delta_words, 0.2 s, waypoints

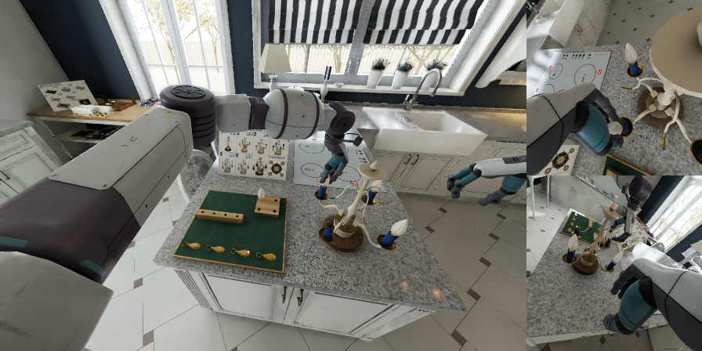R 677 418 398, 0 100 0, -82 1 57, 46, tips 21 25 153, 30 91 154, 6 92 154. L 261 471 548, -35 90 -24, -74 -43 -52, 28, tips 22 -34 153, 30 -82 155, 6 -81 154. Base. Head 13 40. Camera 696, 0 64 77, 100 0 0

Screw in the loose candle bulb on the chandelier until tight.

R left 1 tipaway 0 close 1t500500500i500499500 L left 1 near 2 cw 26 close 15t501480495i500513496m500506498 B500500500 E499500
